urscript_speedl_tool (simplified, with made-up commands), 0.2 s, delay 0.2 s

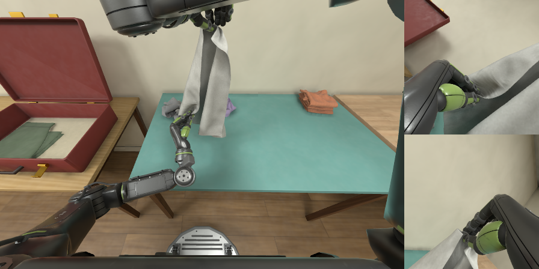R 24 55 410, 42 65 64, 36 -76 54, 0, tips 13 35 125, 20 48 125, 5 50 127, -12 47 121, -28 49 109. L -42 333 397, 50 -20 84, 84 35 -41, 0, tips 16 -45 125, 22 -54 127, 4 -48 126, -13 -47 121, -27 -49 109. Base. Head 0 48. Camera 1368, 0 74 67, 100 0 0

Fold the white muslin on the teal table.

right: speedl(in_tool([-0.014, 0.004, 0.011, 0.05, 0.21, -0.17]), a=5)
right: rq_move(255)
right: set_thumb([0.000, 0.000, 0.000])
right: set_index([0.000, 0.000, 0.000])
right: set_middle([0.000, 0.000, 0.000])
right: set_ring([0.000, 0.000, 0.000])
right: set_little([0.000, 0.000, 0.000])
left: speedl(in_tool([0.010, -0.042, -0.009, -0.42, 0.21, 0.45]), a=5)
left: rq_move(255)
left: set_thumb([0.000, 0.000, 0.000])
left: set_index([0.000, 0.000, 0.000])
left: set_middle([0.000, 0.000, 0.000])
left: set_ring([0.000, 0.000, 0.000])
left: set_little([0.000, 0.000, 0.000])
set_base([0.000, 0.000, 0.00])
set_head([0.00, 0.00])
